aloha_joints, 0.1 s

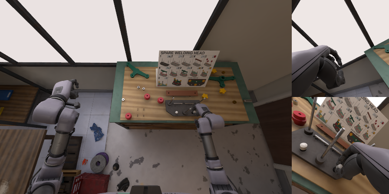R joints -15 19 108 14 -55 7, 408 -361 60, 1 -1 -100, 100 0 1, 10, tips 15 33 124, 21 56 125, 5 60 125, -12 43 55, -28 40 51. L joints -7 33 134 6 -72 34, 470 380 311, 33 7 -94, -92 -19 -34, 4, tips 15 -32 108, 22 -60 109, 5 -44 74, -11 -40 66, -27 -38 59. Torso joints 606. Base. Head 0 69. Camera 216 0 854, 36 0 -93, 0 -100 0
[-0.116, 0.578, 2.333, 0.108, -1.252, 0.589, 0.04, 0.015, -0.032, 0.108, 0.022, -0.060, 0.109, 0.005, -0.044, 0.074, -0.011, -0.040, 0.066, -0.027, -0.038, 0.059, -0.253, 0.329, 1.882, 0.239, -0.965, 0.122, 0.10, 0.015, 0.033, 0.124, 0.021, 0.056, 0.125, 0.005, 0.060, 0.125, -0.012, 0.043, 0.055, -0.028, 0.040, 0.051, 0.606, 0.000, 0.000, 0.000, 0.002, 1.198]

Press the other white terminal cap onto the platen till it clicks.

[-0.116, 0.579, 2.333, 0.108, -1.252, 0.589, 0.04, 0.015, -0.033, 0.108, 0.022, -0.060, 0.109, 0.005, -0.044, 0.074, -0.011, -0.040, 0.065, -0.027, -0.038, 0.059, -0.252, 0.321, 1.872, 0.235, -0.959, 0.117, 0.00, 0.016, 0.042, 0.122, 0.021, 0.052, 0.124, 0.005, 0.055, 0.123, -0.012, 0.043, 0.056, -0.027, 0.040, 0.051, 0.606, 0.000, 0.000, 0.000, 0.003, 1.198]
